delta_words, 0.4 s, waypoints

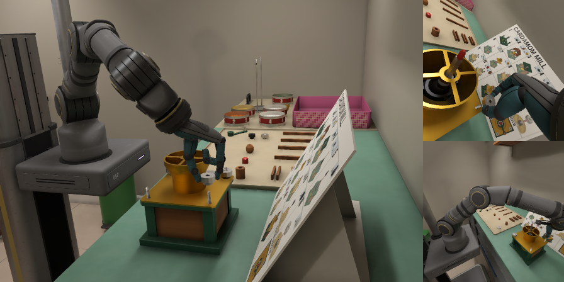R -21 249 616, 1 100 1, 97 -1 23, 11, tips 13 22 104, 13 55 105, 6 37 53. Base. Camera 1203, -2 29 96, 100 6 0

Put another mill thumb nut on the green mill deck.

R down 3 tipaway 0 close 11t501510497i502489497m500500501 B500500500
